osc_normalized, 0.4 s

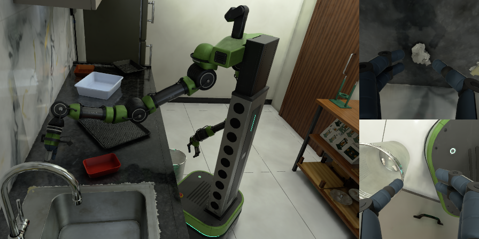R 261 -150 426, 0 0 -100, -96 26 0, 50, tips 0 -34 145, 12 33 147, -12 33 146. L 391 909 897, 16 16 -97, -72 69 0, 43, tips 0 30 145, 12 -30 146, -12 -30 146. Base. Camera -557 1364 1709, 47 -73 -50, -80 -59 11

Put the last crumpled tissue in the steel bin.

[0.000, 0.000, 0.000, 0.000, 0.000, 0.000, 0.20, 0.000, 0.000, 0.000, 0.000, 0.000, 0.000, 0.000, 0.000, 0.000, 0.002, 0.003, -0.076, 0.000, 0.000, 0.008, 0.49, 0.000, -0.033, 0.005, 0.000, 0.030, 0.000, 0.000, 0.037, 0.000, 0.000, 0.000, 0.000]
